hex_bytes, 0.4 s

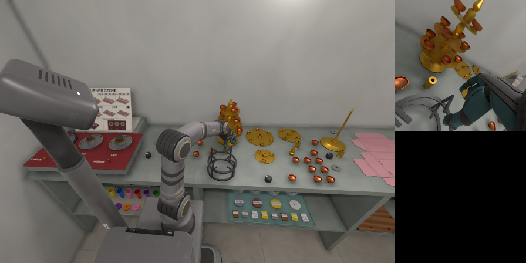R 152 667 721, 0 100 0, 72 0 69, 40, tips 12 4 104, 13 75 105, 6 37 63. Base. Camera 1678, -3 61 79, 100 4 0

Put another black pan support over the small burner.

80B81D91D7FE8007C781E800800800800800800800800800800800800
